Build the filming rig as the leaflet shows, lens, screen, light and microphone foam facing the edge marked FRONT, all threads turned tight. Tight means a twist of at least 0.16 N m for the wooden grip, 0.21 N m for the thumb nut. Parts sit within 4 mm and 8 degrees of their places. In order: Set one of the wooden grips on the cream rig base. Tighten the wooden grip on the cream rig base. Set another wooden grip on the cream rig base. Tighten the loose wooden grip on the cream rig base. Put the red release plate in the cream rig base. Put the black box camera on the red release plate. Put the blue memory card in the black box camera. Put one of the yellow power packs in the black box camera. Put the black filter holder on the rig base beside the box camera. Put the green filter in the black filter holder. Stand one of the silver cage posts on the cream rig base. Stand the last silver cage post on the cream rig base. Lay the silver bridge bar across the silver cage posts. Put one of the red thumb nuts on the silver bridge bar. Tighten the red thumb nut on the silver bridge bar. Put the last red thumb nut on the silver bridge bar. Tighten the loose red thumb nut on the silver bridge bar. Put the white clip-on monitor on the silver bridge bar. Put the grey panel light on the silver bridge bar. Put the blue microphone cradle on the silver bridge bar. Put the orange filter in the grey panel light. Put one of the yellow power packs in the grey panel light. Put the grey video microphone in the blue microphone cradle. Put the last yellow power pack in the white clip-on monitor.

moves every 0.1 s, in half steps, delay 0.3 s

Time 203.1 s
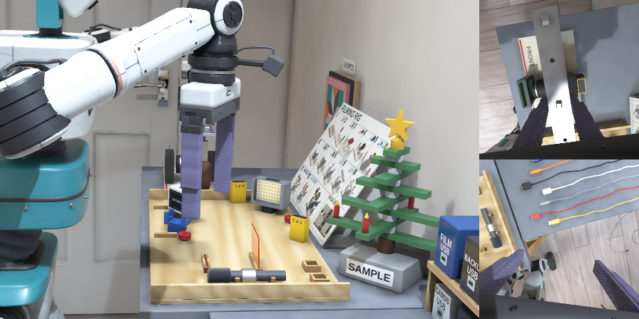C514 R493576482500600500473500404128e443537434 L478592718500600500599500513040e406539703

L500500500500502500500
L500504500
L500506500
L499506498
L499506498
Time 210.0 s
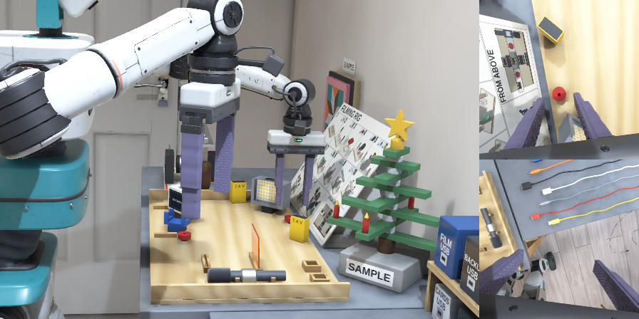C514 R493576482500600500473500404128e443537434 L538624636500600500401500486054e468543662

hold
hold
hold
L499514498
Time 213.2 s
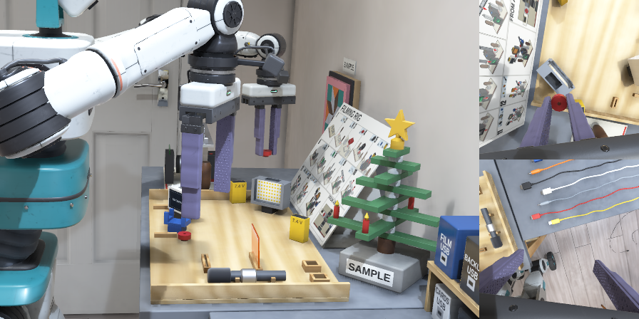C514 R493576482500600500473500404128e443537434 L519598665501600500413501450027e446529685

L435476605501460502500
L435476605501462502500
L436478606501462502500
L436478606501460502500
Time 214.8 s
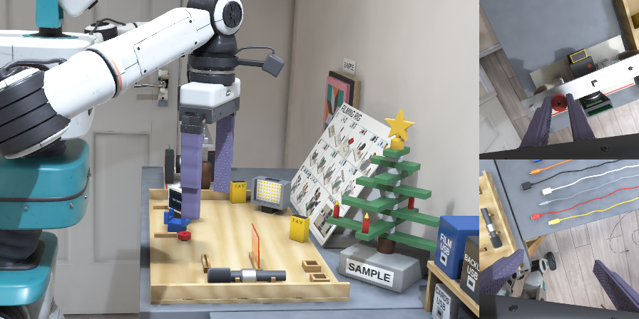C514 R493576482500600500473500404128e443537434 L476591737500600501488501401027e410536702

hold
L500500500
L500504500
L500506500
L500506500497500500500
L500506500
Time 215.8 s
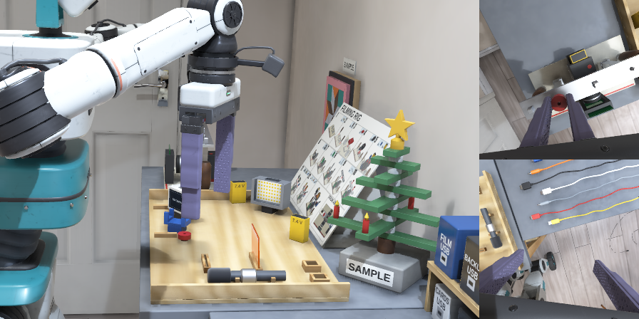C514 R493576482500600500473500404128e443537434 L476593737500600499487499401027e410536702

L500508500
L500508500
L500508500
L500510500
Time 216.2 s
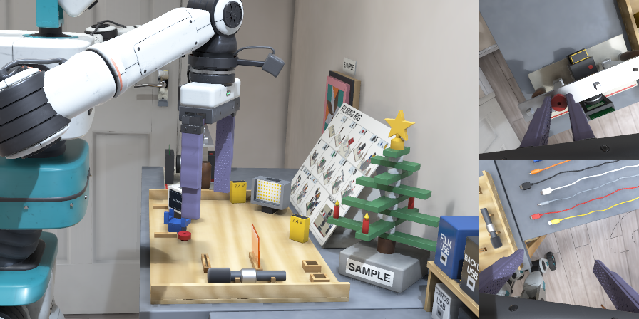C514 R493576482500600500473500404128e443537434 L476595737500600500487500401027e410537703

L501502502
L500502500
hold
hold
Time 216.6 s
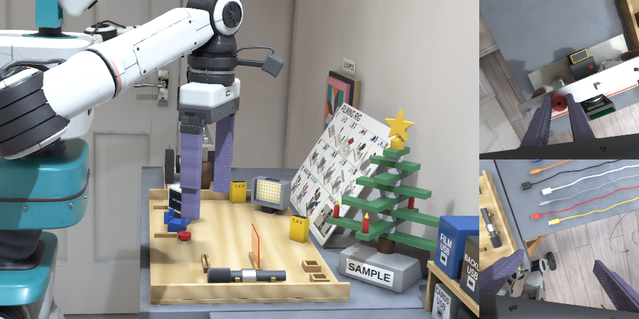C514 R493576482500600500473500404128e443537434 L476595737500600500487500401027e410537703

hold
hold
L500502500500508500500
L500502500500544500500
L500502500500582500500
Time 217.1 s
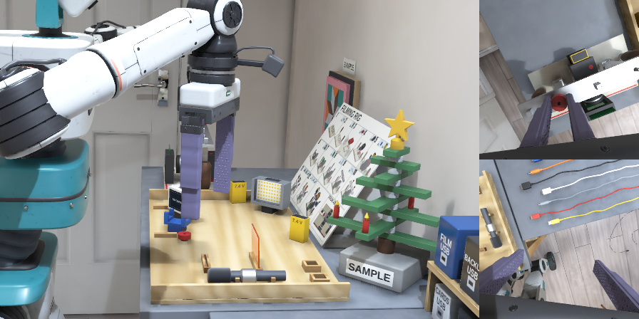C514 R493576482500600500473500404128e443537434 L476595737500600500487500401027e410537703

L500502500499600498500
L500502500499604498500
L500502500500604500500
L502502499500604500500
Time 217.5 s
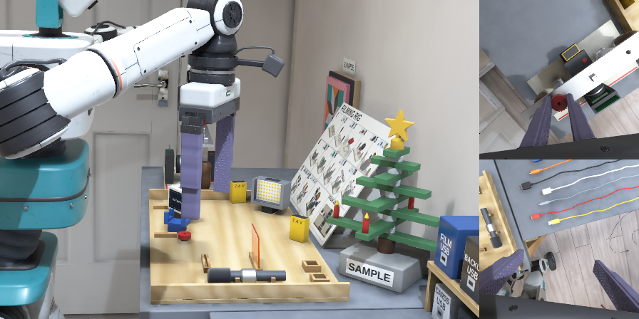C514 R493576482500600500473500404128e443537434 L476595737500600500448500415027e410537703

L502502499500604500500e496496498
L500502500499604498500
L501502502499606498500
L501502502500606500500
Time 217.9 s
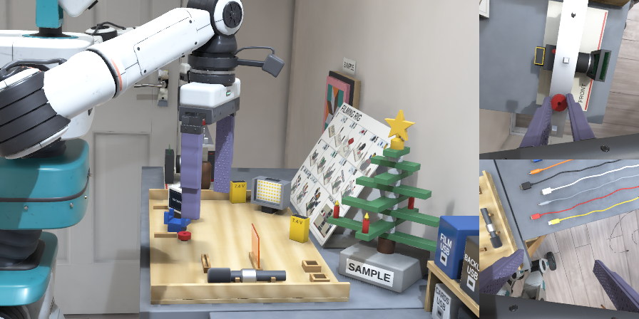C514 R493576482500600500473500404128e443537434 L476595737500600500403500477027e410537703

L502502499502604499500
L502502499500604497500
L501502502499604498500
L503502500499604498500e503494500
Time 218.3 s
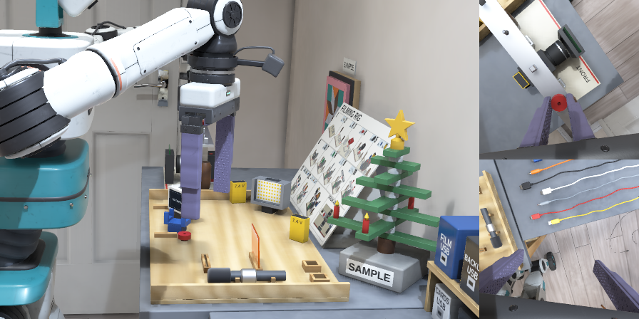C514 R493576482500600500473500404128e443537434 L476595737499600500416500554027e410538703

L502502499499604498500
L502502499499604498500
L502502499499604498500
L502502499499604498500
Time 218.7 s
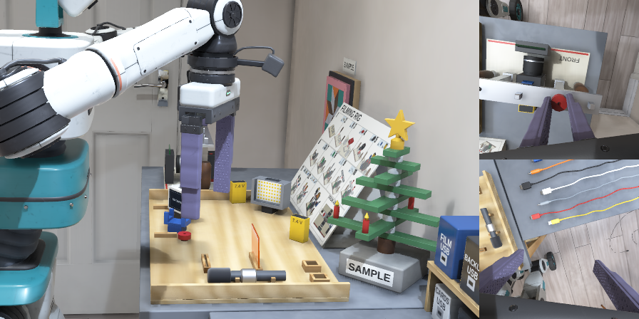C514 R493576482500600500473500404128e443537434 L476595737500600500469500595027e410537703

L502502499500606500500
L502502499500606500500
L502502499499604498500
L500502500499604498500e497494500
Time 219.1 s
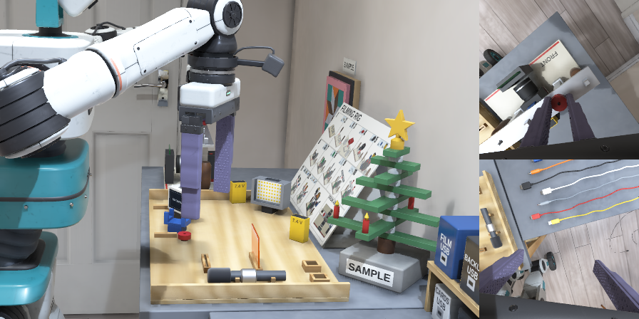C514 R493576482500600500473500404128e443537434 L476596737500600500555500584027e410538703

L500502500499604498500
L503502500500604500500
L503502500500604500500
L502502499499602498500
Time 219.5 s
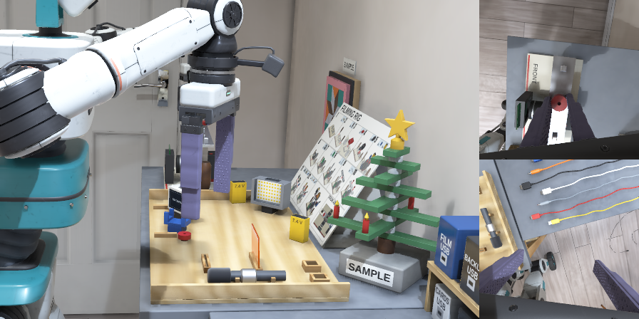C514 R493576482500600500473500404128e443537434 L476596737500600500598500519027e409537703

L500502500499586498500
L500502500499566498510
L502502499499538498500
hold
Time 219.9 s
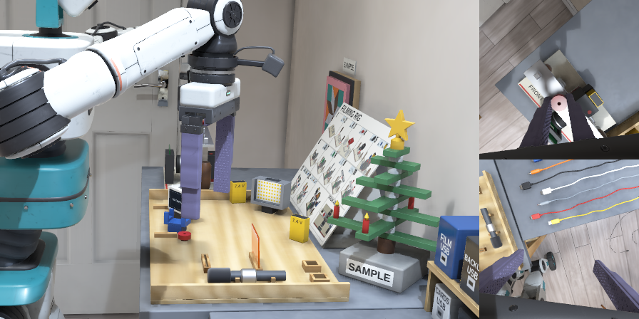C514 R493576482500600500473500404128e443537434 L476596737500600500584500446027e410538703

hold
L498500501500498500500
L498500501500484500500
L500500500500464500500
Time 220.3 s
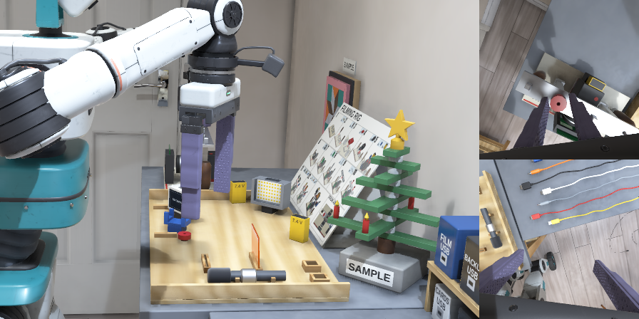C514 R493576482500600500473500404128e443537434 L476596736500600500569500427037e410538703

L500500500500434500500
L500500500500406500500
L500500500500392500500e500494500
L500500500500390500500
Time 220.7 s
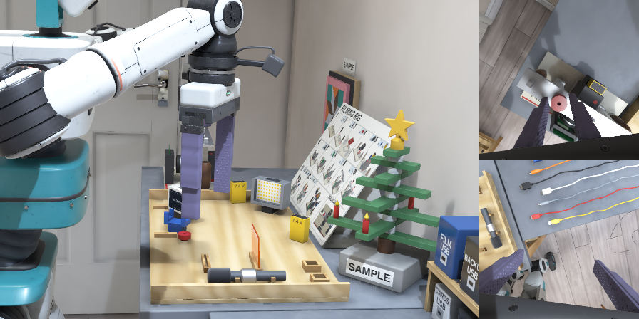C514 R493576482500600500473500404128e443537434 L476596737500600499582500443037e410538703

L502498499500390500500
L500500500500390500500
L500502500500390500500
L500502500500390500500
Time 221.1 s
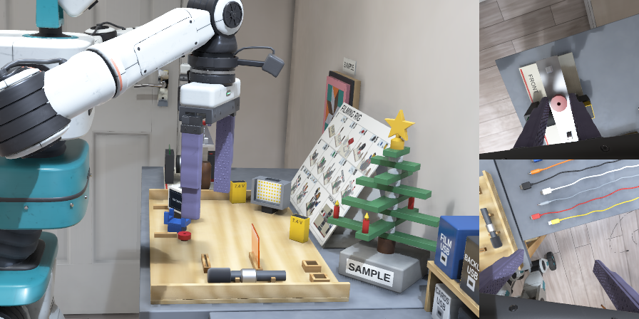C514 R493576482500600500473500404128e443537434 L476596737500600500598500519037e410538703

L500500500500390500500e503494500
L500498500500390500500
L500498500500392500500
L498502501500392500500
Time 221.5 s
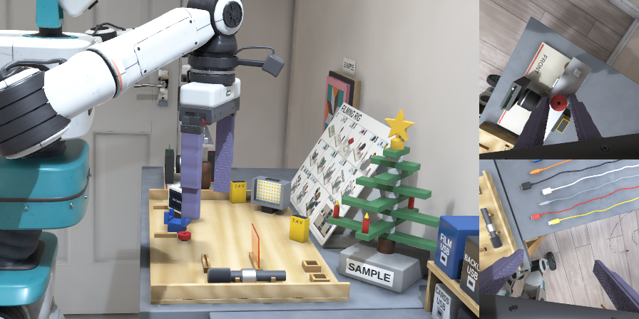C514 R493576482500600500473500404128e443537434 L476596737500600500551500586037e410538703

L500500500500390500500
L500500500500390500500
L500500500500390500500e500494500
L500500500500390500500
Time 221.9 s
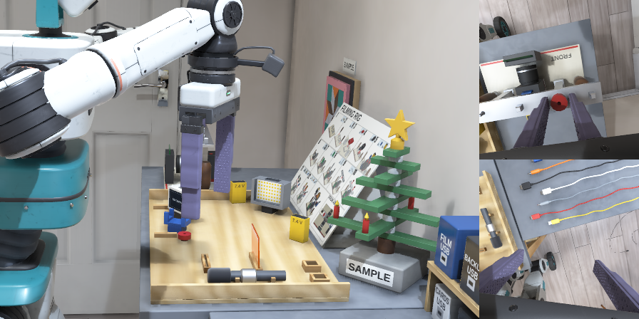C514 R493576482500600500473500404128e443537434 L476596737500600500471500596037e410538703

L502500499500390500500
L500500500500390500500
L500500500500390500500
L500500500500390500500
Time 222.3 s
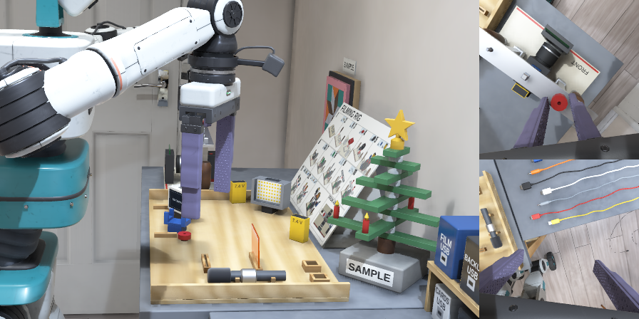C514 R493576482500600500473500404128e443537434 L476596737500600500409500542037e410537703

L500500500500392500500
L500500500500392500500e503494500
L500500500498390501500
L500498500500392500500
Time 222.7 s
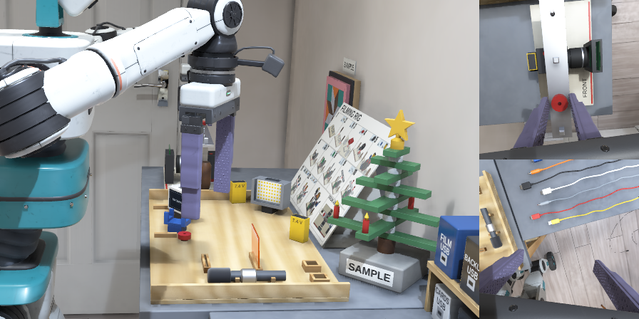C514 R493576482500600500473500404128e443537434 L476596737500600500404500471037e410538703

L500502500500400500500
L500502500500416500480
L500500500498448501500
L500500500498480501500
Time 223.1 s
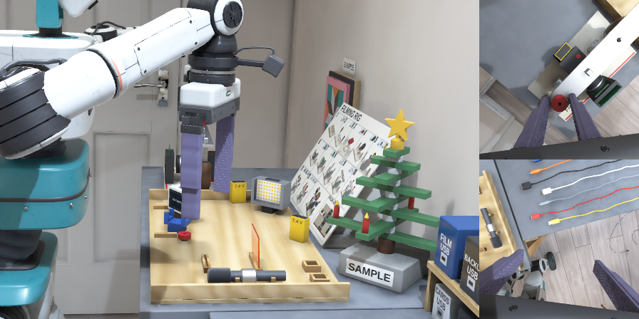C514 R493576482500600500473500404128e443537434 L476596737500600500465500406037e409538703

L500500500500496500500
hold
hold
hold
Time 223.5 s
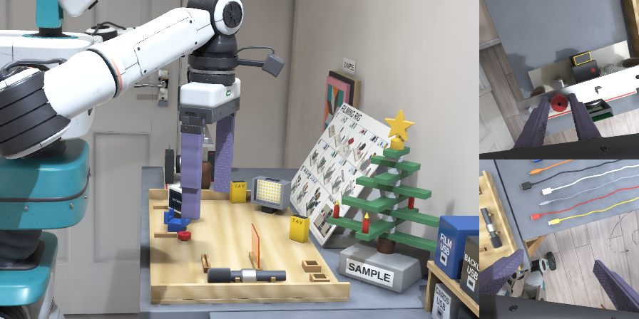C514 R493576482500600500473500404128e443537434 L476596737500600499497499400037e410538703

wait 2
L500500500500544500500
L500500500500590500500
L500500500500606500500e499492498
L500500500500606500500
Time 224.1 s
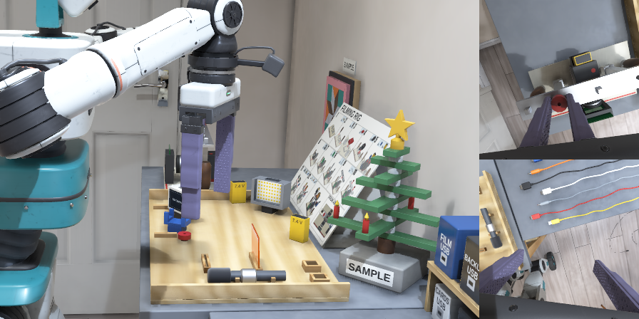C514 R493576482500600500473500404128e443537434 L476596737500600500493500400027e410538703

L500500500502606499500
L500500500500606497500
L501500502499606498500
L501500502500606500500
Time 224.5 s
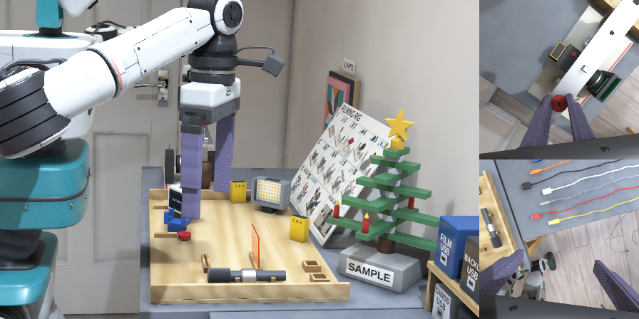C514 R493576482500600500473500404128e443537434 L476596737500600500424499435027e410537703

L502500499502606499500
L502500499500606497500
L501500502499606498500
L501500502499606498500e496492498
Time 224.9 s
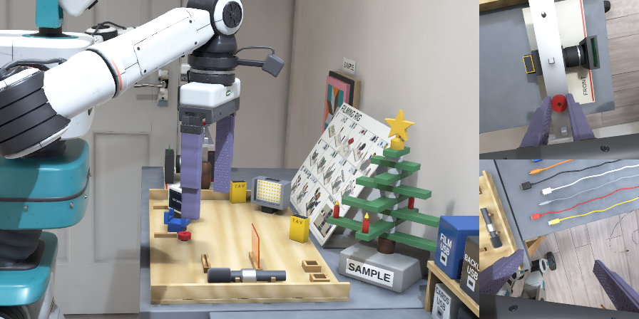C514 R493576482500600500473500404128e443537434 L476596737499600500401499510027e410538703

L502500499499606498500
L502500499499606498500
L502500499499608498500
L502500499499606498500
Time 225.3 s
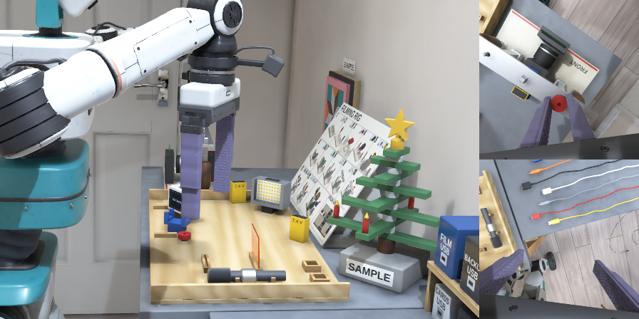C514 R493576482500600500473500404128e443537434 L476596737499600500438500579027e410537703

L502500499499606498500
L502500499499606498500
L500500500499606498500
L500500500499606498500
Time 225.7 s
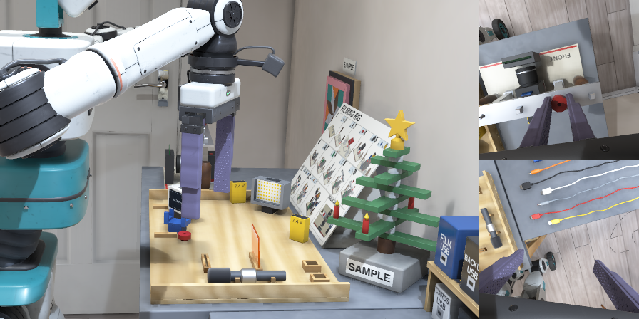C514 R493576482500600500473500404128e443537434 L476596737500600500504500600027e410538703

L500500500500606500500
L502500499500606500500e499494498
L502500499500608500500
L502500499499608498500
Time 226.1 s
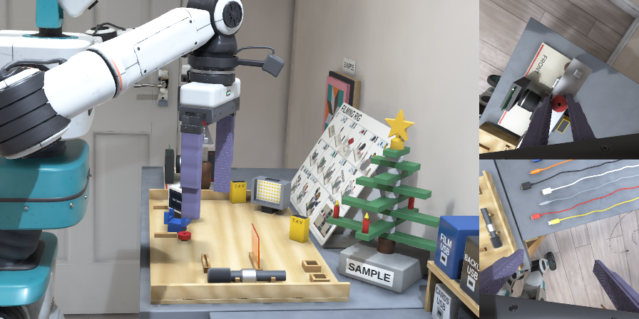C514 R493576482500600500473500404128e443537434 L476596737500600500581500558027e410538703

L500500500499606498500
L500500500500602497500
L502500499500588497500
L502500499500568500510
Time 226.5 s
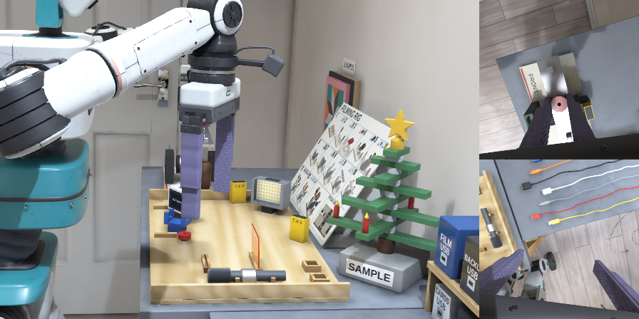C514 R493576482500600500473500404128e443537434 L476596737499600500598500480027e410538703

L502500499500538500500
L500500500499512498500
hold
L498500501500498500500
